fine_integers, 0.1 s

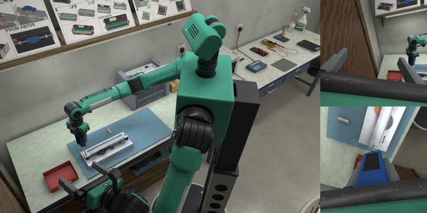R 658 13 228, 0 -1 -100, -97 25 0, 42. L 395 461 625, 89 -45 -7, -44 -81 -38, 110. Base. Camera 101 849 1278, 11 -74 -66, -99 -17 2
65821,1303,22810,19239,-24804,126,4191,39539,46122,62499,20547,-9392,21086,10994,0,0,0

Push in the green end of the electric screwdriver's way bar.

65894,1278,22784,19215,-24811,134,3188,39667,46145,62450,20550,-9389,21079,10994,-3,-2,-2
